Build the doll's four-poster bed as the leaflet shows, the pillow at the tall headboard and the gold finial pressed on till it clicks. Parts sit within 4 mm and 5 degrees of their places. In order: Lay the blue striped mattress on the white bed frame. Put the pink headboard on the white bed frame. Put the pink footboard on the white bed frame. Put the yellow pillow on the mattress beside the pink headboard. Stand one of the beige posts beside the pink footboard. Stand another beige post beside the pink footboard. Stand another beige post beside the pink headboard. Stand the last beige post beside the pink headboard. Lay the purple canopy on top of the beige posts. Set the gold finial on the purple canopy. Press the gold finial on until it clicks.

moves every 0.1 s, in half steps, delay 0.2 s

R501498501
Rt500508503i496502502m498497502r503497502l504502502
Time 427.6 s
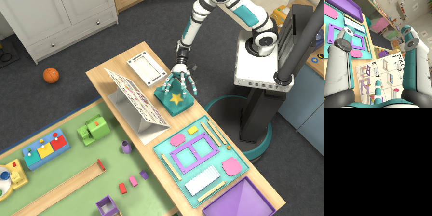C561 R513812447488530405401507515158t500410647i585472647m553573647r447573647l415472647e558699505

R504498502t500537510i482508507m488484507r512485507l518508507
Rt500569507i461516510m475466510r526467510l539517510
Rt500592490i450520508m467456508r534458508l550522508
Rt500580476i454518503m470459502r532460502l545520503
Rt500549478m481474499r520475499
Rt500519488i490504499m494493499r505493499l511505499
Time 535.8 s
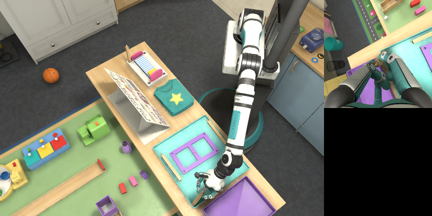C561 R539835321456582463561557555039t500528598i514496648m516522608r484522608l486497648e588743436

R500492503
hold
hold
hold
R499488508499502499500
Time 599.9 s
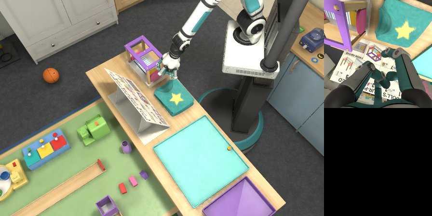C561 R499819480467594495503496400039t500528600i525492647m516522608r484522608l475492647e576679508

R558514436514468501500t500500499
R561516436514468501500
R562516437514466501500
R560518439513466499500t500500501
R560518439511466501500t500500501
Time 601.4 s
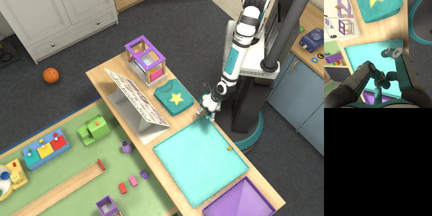C561 R548836428464593498580530448039t500528599i525492647m516522608r484522608l475492647e588687476

R564532443508466503500
R564532443508466503500
R563534447508466503500
R564536449507466502500t500500499
R563538450505466503500
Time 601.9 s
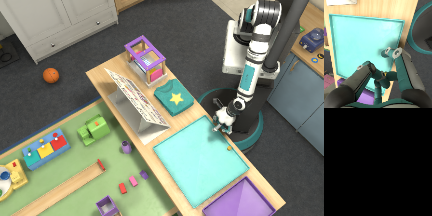C561 R566845411462592495591536480039t500528600i525492647m516522608r484522608l475492647e597695462

R561538451507464505500
R558540454507466505500
R554540458505468506500t500500501
R542538469504472504500
R528532478505478503500
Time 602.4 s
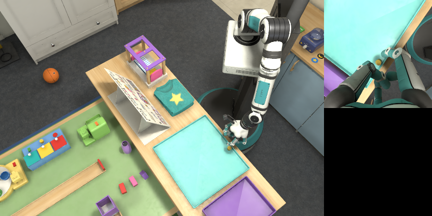C561 R583856397460591489590541513039t500528599i525492647m516522608r484522608l475492647e607706451

R515524487504484502500
R505518493501490501500
R500508500t500500499
hold
hold
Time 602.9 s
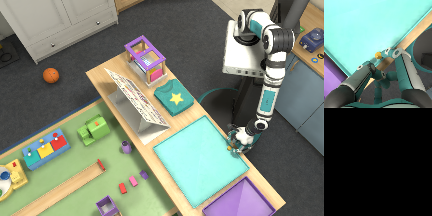C561 R589864392459590487586543529039t500528600i525492647m516522608r484522608l475492647e612715445

hold
R499500501t500500501
hold
R497506503
R494518502
R493528501t500500499
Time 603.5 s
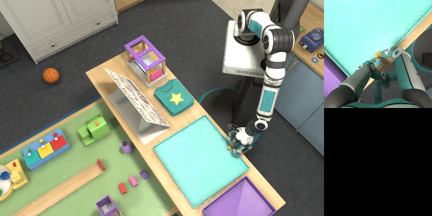C561 R589864392460590486586543529039t500528601i525492647m516522608r484522608l475492647e612715445

R493534501
R493530501
R496520501
R500512503
Rt500500501
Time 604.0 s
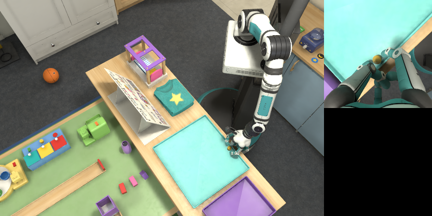C561 R587872392460590487586543529039t500528599i525492647m516522608r484522608l475492647e611722441

hold
hold
hold
hold
R497498503t500500499
